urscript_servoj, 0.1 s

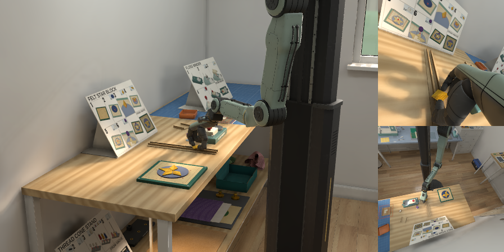R joints 113 3 85 10 -50 -9, -78 -502 11, 6 -5 -100, -28 -96 3, 15, tips 22 31 128, 23 77 130, 8 52 87, -14 49 77. Torso joints 794. Base. Camera 1577 791 746, -75 -60 -29, -63 78 0
servoj([1.9727, 0.0533, 1.4847, 0.1707, -0.8763, -0.1612])
rq_move(223)
set_thumb([0.022, 0.031, 0.128])
set_index([0.023, 0.077, 0.130])
set_middle([0.008, 0.052, 0.087])
set_ring([-0.014, 0.049, 0.077])
set_torso([0.794])
set_base([0.000, 0.000, 0.0000])

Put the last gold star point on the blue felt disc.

servoj([1.9724, 0.0527, 1.4823, 0.1711, -0.8729, -0.1617])
rq_move(230)
set_thumb([0.023, 0.033, 0.127])
set_index([0.024, 0.074, 0.130])
set_middle([0.008, 0.052, 0.083])
set_ring([-0.014, 0.049, 0.074])
set_base([0.000, 0.000, 0.0006])
